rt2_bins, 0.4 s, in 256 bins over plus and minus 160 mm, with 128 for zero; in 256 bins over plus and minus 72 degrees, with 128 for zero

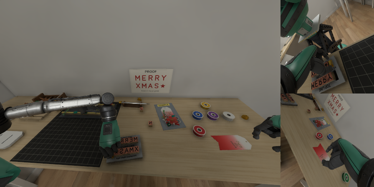R 423 -328 138, 1 0 -100, 70 71 0, 18, tips 15 24 124, 16 70 126, 6 44 74, -10 40 66, -22 39 60. L 279 218 43, -5 -6 -100, 91 40 -7, 13, tips 14 -27 124, 16 -67 125, 7 -43 70, -10 -41 61, -22 -40 56. Base. Head 17 29. Camera 139 27 472, 78 26 -57, 29 -96 -3

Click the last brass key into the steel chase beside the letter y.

0 128 128 128 128 128 128 206 128 128 128 128 128 128 128 128 128 128 128 128 128 128 128 183 128 145 120 123 146 210 128 129 128 128 127 128 128 128 129 129 130 131 128 128 129 128 128 128 128 128
